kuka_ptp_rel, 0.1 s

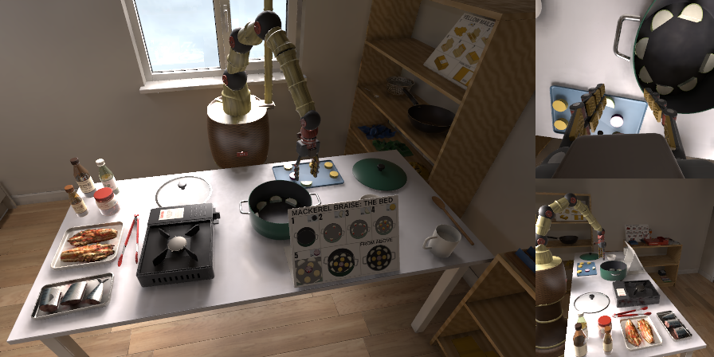R joints -27 24 31 87 -1 37 13, 563 263 156, 2 -1 -100, 25 -97 1, 76. Torso joints 241. Base. Camera 1608 -87 1022, -76 13 -63, 17 99 -1

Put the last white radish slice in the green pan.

PTP_REL {A1 -1.82, A2 -0.10, A3 1.08, A4 1.15, A5 -0.48, A6 -1.70, A7 6.82}
